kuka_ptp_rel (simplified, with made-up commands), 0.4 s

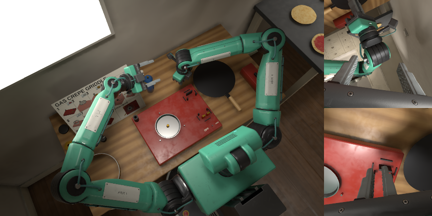R joints 123 33 -112 108 -65 79 -135, 527 -120 191, 0 0 -100, 38 -93 0, 15. L joints 147 38 -133 106 20 39 65, 536 30 419, 7 -93 -35, 82 -15 55, 74. Torso joints 599. Base. Camera 74 235 1280, 33 -16 -93, -52 -85 -4

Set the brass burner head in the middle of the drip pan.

R: PTP_REL {A1 0.03, A2 -0.01, A3 0.03, A4 -0.03, A5 0.04, A6 0.05, A7 -0.01}
L: PTP_REL {A1 -0.04, A2 -0.48, A3 -0.63, A4 0.15, A5 -36.57, A6 19.38, A7 14.16}
